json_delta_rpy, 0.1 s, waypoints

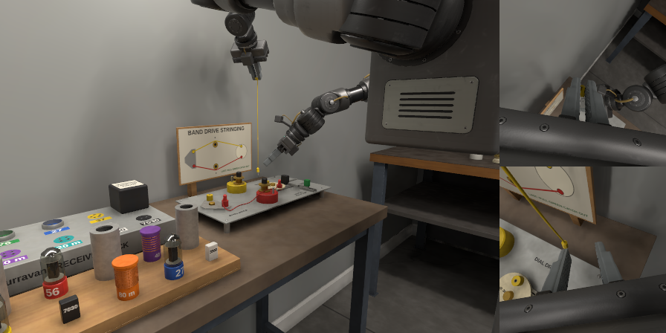R 653 -145 93, 56 44 -70, 61 -79 0, 35. L 677 -113 392, 31 -63 -71, -89 -45 1, 9. Base. Camera -110 659 309, 71 -67 -21, -68 -73 0

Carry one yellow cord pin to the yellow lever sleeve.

{"right": {"position": {"x": -0.4, "y": 0.9, "z": 0.5}, "rotation": {"roll": -0.2, "pitch": 0.1, "yaw": 0.8}}, "left": {"position": {"x": -0.4, "y": -0.5, "z": 0.3}, "rotation": {"roll": 0.3, "pitch": -0.2, "yaw": 0.0}, "grip": 0.00}, "base": {"forward": 0.1, "left": 0.0, "turn_left": 0.0}}
